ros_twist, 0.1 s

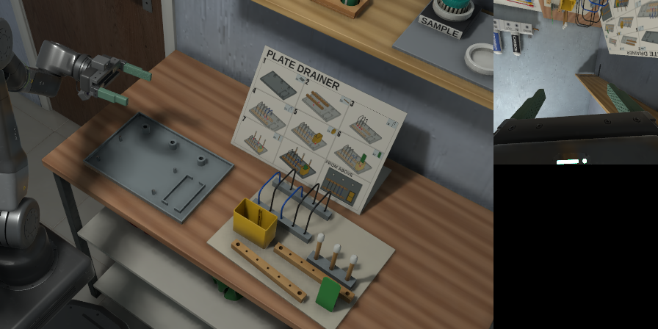R 465 -49 353, 23 -97 -7, 95 24 -18, 110. Base. Camera -316 -889 1429, 54 35 -77, 58 -81 4

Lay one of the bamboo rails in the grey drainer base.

twist: {linear: {x: 0.000, y: 0.000, z: 0.000}, angular: {x: 0.00, y: 0.00, z: 0.00}}
gripper: {position: 0.110}
cmd_vel: {linear: {x: 0.012, y: -0.032}, angular: {z: 0.07}}
